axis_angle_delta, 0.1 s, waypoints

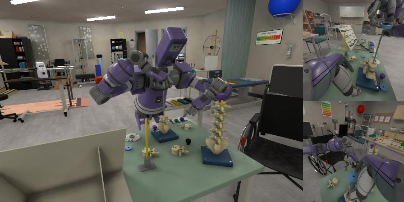R 396 -132 289, -27 36 -89, 80 60 0, 20, tips 17 22 106, 17 71 108, 6 44 67, -10 41 60. L 472 -22 151, -50 -28 -82, -49 87 0, 34, tips 15 -13 124, 15 -80 126, 6 -44 74, -10 -41 66. Base. Camera 1179 -527 473, -89 36 -28, 38 92 -2

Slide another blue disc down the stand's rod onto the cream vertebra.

right position: 0.1 -0.2 -0.8; gripper: 1.7; thumb: 0.0 0.1 -0.1; index: 0.1 -0.4 -0.1; middle: 0.0 0.0 -0.1; ring: 0.0 0.0 0.0
left position: 0.0 0.0 0.0; rotation: -0.22 -0.20 -0.96 0.4; gripper: 3.4; thumb: 0.0 0.0 0.0; index: 0.0 0.1 0.0; middle: 0.0 0.0 0.0; ring: 0.0 0.0 0.0
base: 0.0 0.0 0.0
